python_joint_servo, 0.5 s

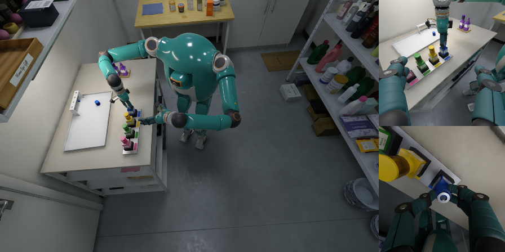R joints 66 73 -42 119 90 -99 168, 404 -260 957, -1 1 -100, -32 -95 -1, 19, tips 0 -17 144, 12 18 146, -12 19 146. L joints 71 47 -34 96 -62 70 -140, 459 -6 1097, -16 -87 -47, -97 22 -8, 126, tips 0 75 145, 12 -74 147, -12 -74 147. Torso joints 466. Base. Camera 853 464 1874, -45 -27 -85, -44 89 -5
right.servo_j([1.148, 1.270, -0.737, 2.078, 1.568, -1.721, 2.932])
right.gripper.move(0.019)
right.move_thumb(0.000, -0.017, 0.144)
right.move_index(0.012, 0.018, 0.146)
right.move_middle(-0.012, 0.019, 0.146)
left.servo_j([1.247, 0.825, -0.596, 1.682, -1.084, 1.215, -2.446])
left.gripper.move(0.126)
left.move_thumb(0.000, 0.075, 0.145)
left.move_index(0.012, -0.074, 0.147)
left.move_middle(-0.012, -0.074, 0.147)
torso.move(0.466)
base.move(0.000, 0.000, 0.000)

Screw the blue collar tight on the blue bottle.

right.servo_j([1.149, 1.270, -0.738, 2.084, 1.562, -1.723, 2.749])
right.gripper.move(0.023)
right.move_thumb(0.000, -0.020, 0.145)
right.move_index(0.012, 0.020, 0.146)
right.move_middle(-0.012, 0.021, 0.146)
